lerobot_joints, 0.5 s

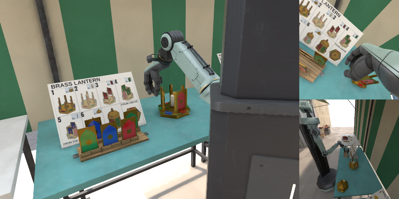R joints -54 1 129 -5 -92 6, 348 372 981, 2 1 -100, 69 72 2, 18, tips 19 38 148, 31 74 149, 8 74 149, -13 48 79. Torso joints 709. Base. Camera -468 139 1240, 90 28 -33, 28 -96 -6
{"j1.pos": -54.2, "j2.pos": 0.9, "j3.pos": 129.4, "j4.pos": -5.3, "j5.pos": -92.2, "j6.pos": 5.9, "grip.pos": 15, "thumb_x.pos": 19.3, "thumb_y.pos": 37.6, "thumb_z.pos": 148.4, "index_x.pos": 31.1, "index_y.pos": 74.4, "index_z.pos": 149.5, "middle_x.pos": 8.4, "middle_y.pos": 74.5, "middle_z.pos": 149.5, "ring_x.pos": -13.2, "ring_y.pos": 48.1, "ring_z.pos": 79.5, "t1.pos": 708.7, "forward.pos": 0.0, "left.pos": 0.0, "turn_left.pos": 0.0}

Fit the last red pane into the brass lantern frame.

{"j1.pos": -74.5, "j2.pos": 1.2, "j3.pos": 127.4, "j4.pos": -17.6, "j5.pos": -94.6, "j6.pos": 22.3, "grip.pos": 16, "thumb_x.pos": 19.3, "thumb_y.pos": 37.2, "thumb_z.pos": 148.4, "index_x.pos": 31.1, "index_y.pos": 75.4, "index_z.pos": 149.5, "middle_x.pos": 8.3, "middle_y.pos": 74.8, "middle_z.pos": 149.5, "ring_x.pos": -13.2, "ring_y.pos": 47.9, "ring_z.pos": 79.3, "t1.pos": 708.6, "forward.pos": 0.2, "left.pos": 0.0, "turn_left.pos": 0.0}
